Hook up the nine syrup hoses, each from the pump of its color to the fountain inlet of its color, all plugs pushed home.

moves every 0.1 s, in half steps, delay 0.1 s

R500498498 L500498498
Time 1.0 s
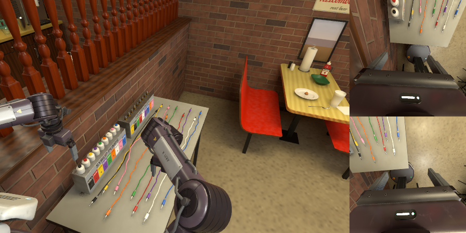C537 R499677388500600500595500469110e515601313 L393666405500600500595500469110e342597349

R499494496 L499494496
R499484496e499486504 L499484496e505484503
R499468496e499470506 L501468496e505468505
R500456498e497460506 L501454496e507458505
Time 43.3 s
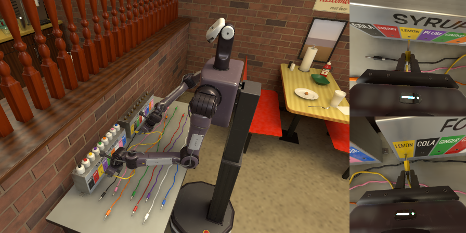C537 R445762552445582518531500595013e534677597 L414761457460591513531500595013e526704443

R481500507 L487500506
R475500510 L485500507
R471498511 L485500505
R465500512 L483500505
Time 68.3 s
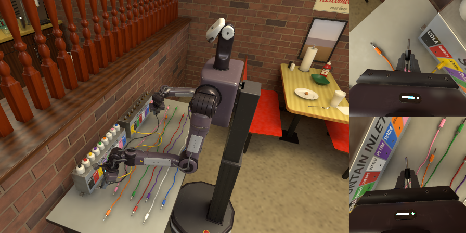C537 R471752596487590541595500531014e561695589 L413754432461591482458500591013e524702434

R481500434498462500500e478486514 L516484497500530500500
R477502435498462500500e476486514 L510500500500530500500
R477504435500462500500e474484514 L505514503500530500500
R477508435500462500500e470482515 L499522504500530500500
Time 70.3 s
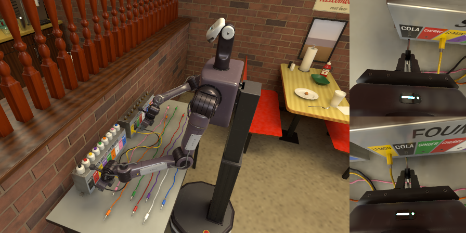C537 R449762563460591513531500595014e542682598 L407762435460591513531500595013e517702439

R481498507 L483498507
R483498507 L483498507500500502500
R475494510501500504500 L475494508501500504500
R469494511 L469494511501500506500
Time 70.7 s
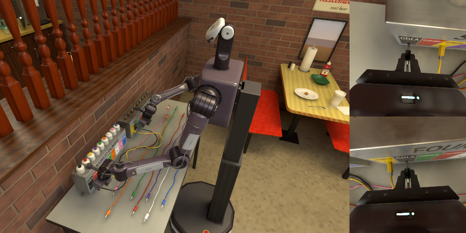C537 R444762564460591513531500595014e539681596 L403762437460591513532500595013e513700439

R462492512501502508500 L462492512
R456490513502502510500 L458490513503500508500
R460492513 L460490513504500510500
R458492513502502510500 L458490515
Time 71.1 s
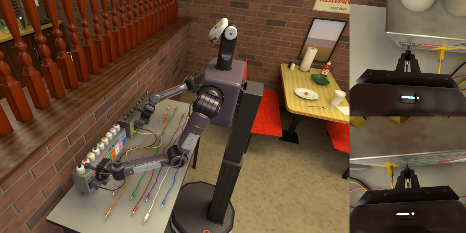C537 R442762565460591514531499595014e536681593 L401762437461591513532500595013e508699439

R458490513 L456490515502498512500
R460490513 L454490516502498514500
R461490512e491488506 L458490513
R465490512502502512500e491488508 L460490513
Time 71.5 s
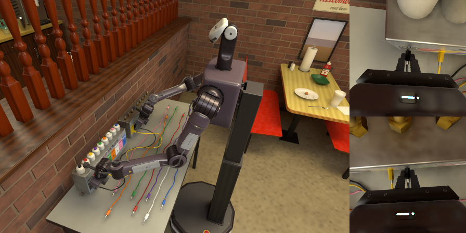C537 R440762566460591514531499595014e534680592 L399762438460591513531500595013e507698439

R462490512 L458490513
L458490515
hold
R463492512502502510500 L465490512
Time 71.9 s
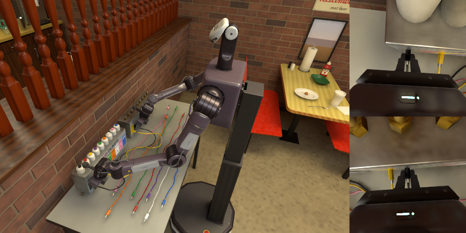C537 R440762566460590514531499595014e533680593 L398762438460591513531500595013e506698439

R483494507499502506500 L485494507501500508500
R504498499498502502500 L504498499500500502500
R508500501498500500500 L508498499
R508500501
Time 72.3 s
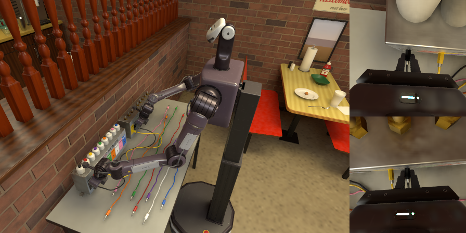C537 R440762566460591514531500595014e534680594 L398762438460591513531500595013e508699439

hold
hold
R502500502 L502498502500500500500
R500500500500500500514 L500498502500500500514
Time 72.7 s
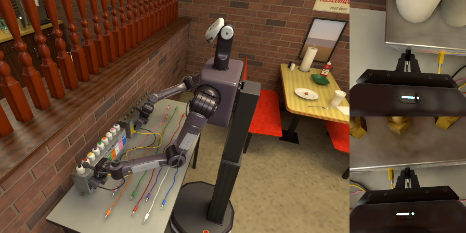C537 R440762566460591513531500595014e535680594 L398762438460591513531500595013e508699439

hold
hold
hold
L502498500
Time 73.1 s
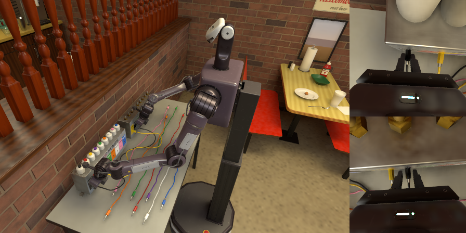C537 R439762565460591513531500595028e535680594 L399762438460591513531500595022e508699439

hold
R504494501
R512484502500504502500 L508488499500496500500
R521472503501510504500 L514478498500488500500
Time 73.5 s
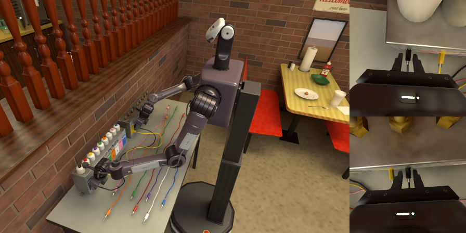C537 R440761565460591513531500595028e535680594 L399762438460591513531500595027e508699439

R534464509503520508500 L519472495498478500500
R545460517506530511500 L523468490498470500500
R551464528506534513500 L526466488500466500500
R553470536506534511500 L527468481500464500500
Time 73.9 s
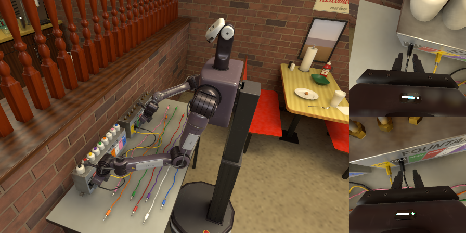C537 R448754568457587523547500588028e542682598 L402756436459591504513501599027e514701440

R554478542506532509500 L529472477500462502500
R552484544508532509500 L528476475500464502500
R553490548507534507500e531498515 L530480473500464500500
R551492548505534505500 L527484469500464500500
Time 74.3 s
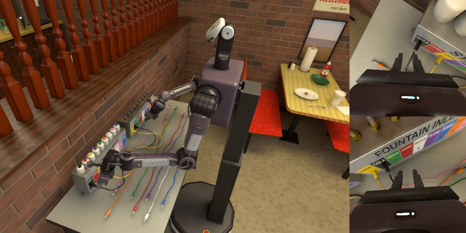C537 R459749577459583538568500573028e552683603 L408750431458591493485500599027e521703439

R549496551505534503500 L527490465500464500500
R551500552504534501500 L529496465500464500500
R549502553502534502500 L528498463500464500500
R547504553500534500500 L526502463500466500500
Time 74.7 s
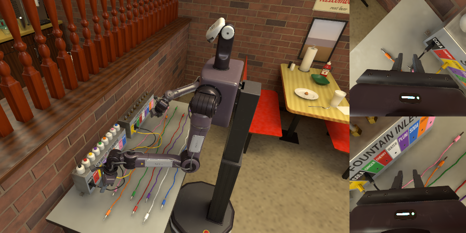C537 R470749588469581550585500553028e560684604 L414749423462591482458500591027e526703435

R547508553498532498500 L524506464500466500500
R547510553498532498500 L524512464498464500500
R545512551496534499500 L523516466498464500500
R545516551494534499500 L521520466500464500500
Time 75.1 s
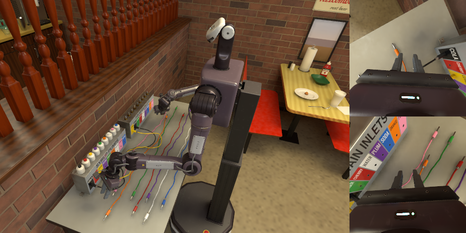C537 R480751600483582555595500530028e569687602 L419751415468590472435500576027e527702430

R543520552491534497500 L519526468500464500500
R541524550489532498500 L516528473500464500500
R538530544488532500500 L513530480500464500500
R533532537488534500500 L510530486500464500500
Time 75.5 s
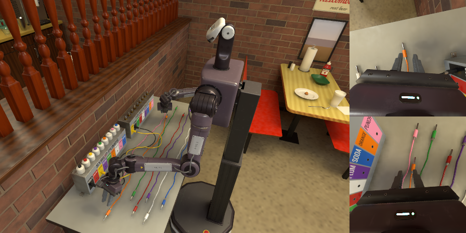C537 R489756611498586551600500505028e576692596 L423757408477591465416500555027e525701427

R520530525488534500500 L507524491500466500500
R510526513488530502500 L503518495500468500500
R505514503492518501500 L502510500500480500500
hold
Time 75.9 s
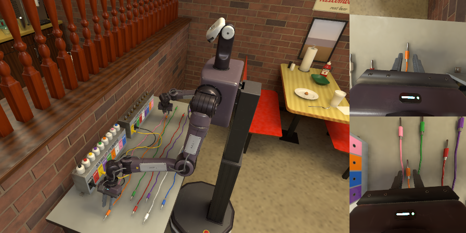C537 R493762616508590542598500481028e576696588 L423762407486591460406500533027e519700428

hold
hold
hold
hold
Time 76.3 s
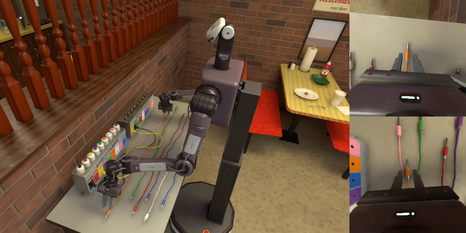C537 R493762616509591541598500480028e576697587 L424762407487591460405500532027e519700428

hold
hold
hold
R502518500500502500494 L502520500
R502536500e482494515 L502542500500498500500
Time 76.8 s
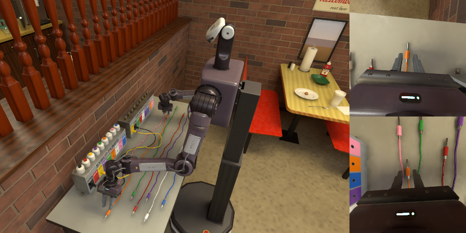C537 R493762616509591542598500481028e576697588 L423762407487591460405500532027e519700428

R500536500500502502500 L500544500
R500528500500502502500 L500536500
R502520500500502500500 L502524500500500502500
R504512499 L504516499
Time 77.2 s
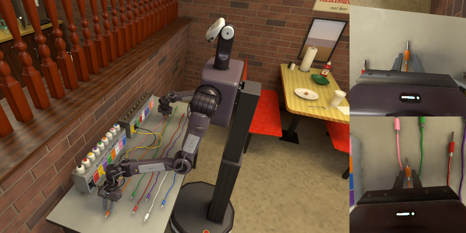C537 R493770616509590542598500479022e573695590 L423771407487591460405501531027e517700431

R508506497
R512502498
R510504498
R508506499
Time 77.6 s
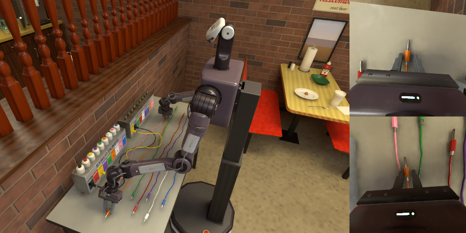C537 R494772615509590542598500478022e573695590 L423773407487591460405500531027e517700432

R504506497
R502506500
hold
hold
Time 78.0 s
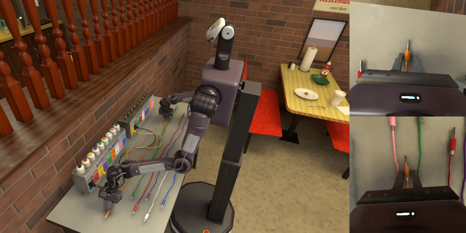C537 R494774615509590542598500478022e574695591 L423773407487591460405500531027e517700432

R502500500500500500479 L502500500500500500473
hold
L502498502
hold
hold
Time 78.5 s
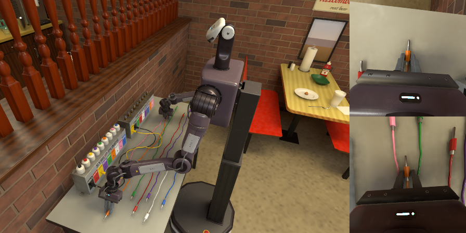C537 R494774615509590542598500478014e574695591 L423773407487591460405500531014e516700432

hold
R502498500 L502496500
R502492500500496500500 L502482502500504500500
R502484502500490500500 L503466506500510500500
R502474502500480500500 L507452517500522500500
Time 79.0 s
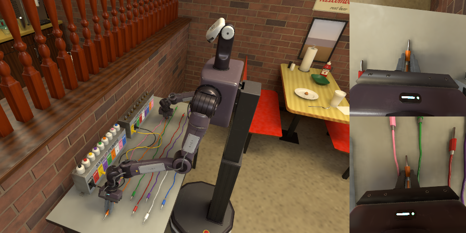C537 R494773615509590542598500480013e574695591 L423772407486591460405500532013e517700432

R502468502500470500500 L509444531500532500500
R502464502500466500500 L512444549500536500500
R500462502498466500500 L512450563500536500500
R496462503498468500500 L514462571500536500500
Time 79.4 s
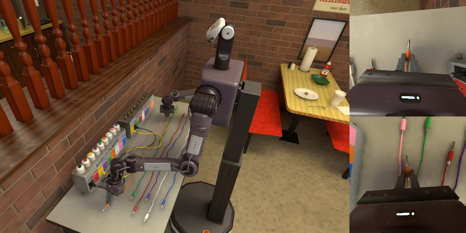C537 R494767615500590543600500500013e579693594 L425761414478591464414500552013e526701428

R495462505500466500500e513484520 L514468573500536500500
R493462505500466500500e510482525 L515476577500536500500
R491464508500468500500e510484521 L513480579500536500500
R487466510500468500500 L513486579500536500500
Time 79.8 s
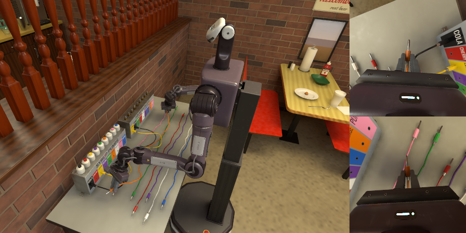C537 R493758616489591541597500526013e583690598 L428754430469590471432500573013e532701426

R484470513500466500500 L513488579500536500500
R479476518500466500500 L511492581502536500500e506502499
R475486518500466500500 L509496582502536500500e501502504
R470496517500466500500 L509500580500536500500e500504510
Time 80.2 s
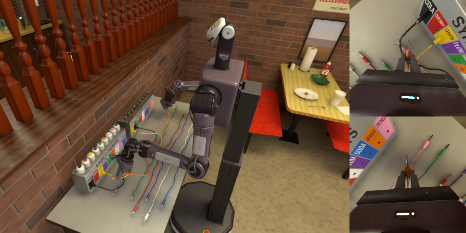C537 R489752619479591537587500549013e584686602 L430751448462590480455500589013e535701425

R470506517500468500500 L509502582500536500500e496504515
R472514515498466500500 L509506580500536500500e495506517
R474518514498466502500 L505510580502536500500e491506522
R478522514500466502500 L503516581502536500500e488506526
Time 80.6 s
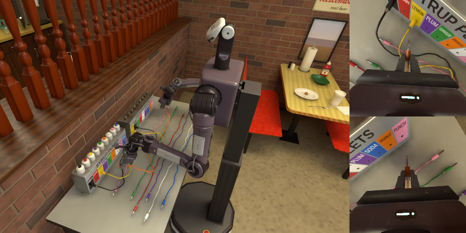C537 R482753623471591530571500570013e582682608 L432752466458590491481501598013e534701427

R477522510502466502500 L501520577500536500500
R479522508500466500500 L493526568500536500500
R481522505500466500500 L487530557502536500500
R486518502500466500500 L486530537502536500500
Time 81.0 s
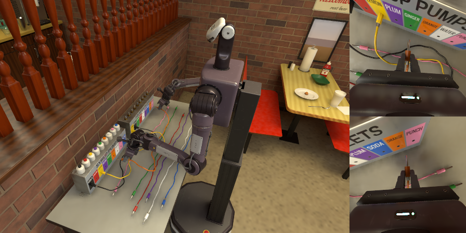C537 R477759626464591521551500586013e579679610 L432757483458591503509501600013e531703432

R492510499500470500500 L487524518502532500500
R498502498500482500500 L495512505502520500500
hold
L501498496
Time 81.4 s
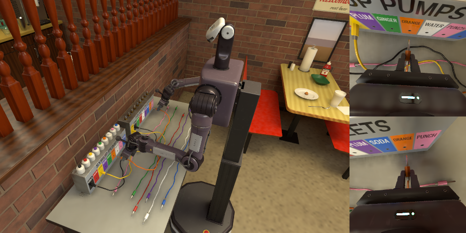C537 R475762627460591513532500595013e577678611 L429762489460591513531500595013e530703438

hold
hold
hold
L501498496
R501498496
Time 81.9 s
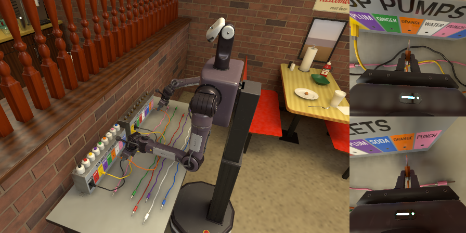C537 R475762627460591513532500595013e577678611 L429762489460591513531500595013e530703438

hold
hold
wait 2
R484496503 L486496502
R469494507500498502500 L473494509
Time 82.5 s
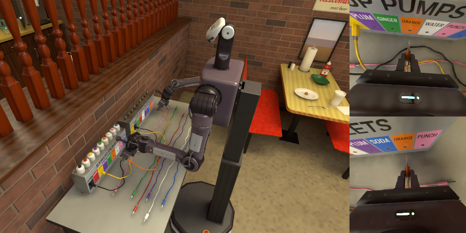C537 R475762627460591513532500595013e577678611 L429762489460591513531500595013e530703437

R469496507 L471496509
R479498506 L479498506
R482496503 L483498505
R483496505 L481498505500500502500
